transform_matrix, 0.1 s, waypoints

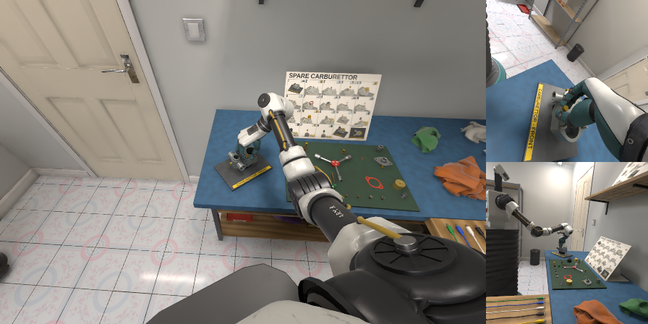R 539 -288 104, 1 4 -100, 22 98 4, 11, tips 23 32 125, 23 56 126, 7 58 126, -10 40 66, -22 39 60. Base. Head -26 49. Camera 67 -38 694, 58 -28 -76, -43 -90 0
matrix: -0.977 0.215 0.012 0.539 0.215 0.976 0.042 -0.288 -0.003 0.044 -0.999 0.104; gripper: 0.011; thumb: 0.023 0.032 0.125; index: 0.023 0.056 0.126; middle: 0.007 0.058 0.126; ring: -0.010 0.040 0.066; little: -0.022 0.039 0.060
base: 0.000 0.000 0.000
head: -0.448 0.851

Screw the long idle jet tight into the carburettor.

matrix: -0.995 -0.098 -0.002 0.541 -0.098 0.994 0.048 -0.287 -0.003 0.048 -0.999 0.105; gripper: 0.000; thumb: 0.016 0.044 0.122; index: 0.023 0.053 0.124; middle: 0.006 0.054 0.124; ring: -0.010 0.040 0.064; little: -0.021 0.039 0.058
base: 0.000 0.000 0.001
head: -0.446 0.851
